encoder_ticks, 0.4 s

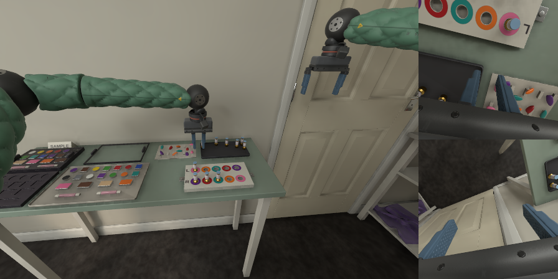R joints 129 50 -113 88 -66 98 -145, 802 -383 296, 0 0 -100, 0 100 0, 110. L joints 110 37 -104 109 -76 83 -102, 721 88 78, -1 0 -100, -16 99 0, 27. Torso joints 449. Camera 153 4 434, 87 6 -49, 7 -100 0
3515,2619,763,3054,1292,3169,399,110,3299,2469,860,3286,1185,2993,887,27,449

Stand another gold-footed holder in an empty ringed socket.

3517,2620,764,3056,1292,3169,401,110,3273,2417,863,3146,1181,3002,802,27,449
